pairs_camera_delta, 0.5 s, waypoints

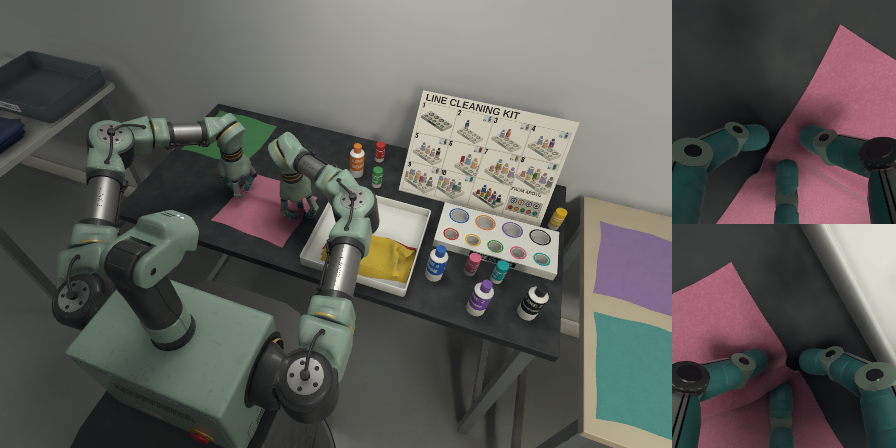R -103 -33 1249, 8 63 77, 8 77 -63, 25, tips 0 -23 147, 19 11 147, -16 6 145. L -296 -104 1308, -4 59 81, 82 -44 36, 25, tips 0 22 147, 19 -11 146, -16 -6 145. Base. Camera 946, 0 -65 -76

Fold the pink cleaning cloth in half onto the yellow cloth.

R: position x=-7 y=+9 z=-10 rotation rx=-0.2 ry=-0.1 rz=+0.0 grip=+6 thumb thumb_x=+0 thumb_y=+1 thumb_z=+0 index index_x=+0 index_y=+0 index_z=+0 middle middle_x=-8 middle_y=+7 middle_z=+4 | L: position x=-5 y=+7 z=-9 grip=+5 thumb thumb_x=+0 thumb_y=+0 thumb_z=+0 index index_x=+0 index_y=+0 index_z=+0 middle middle_x=-7 middle_y=-5 middle_z=+2 | base forward=+0 left=+0 turn_left=+0.0
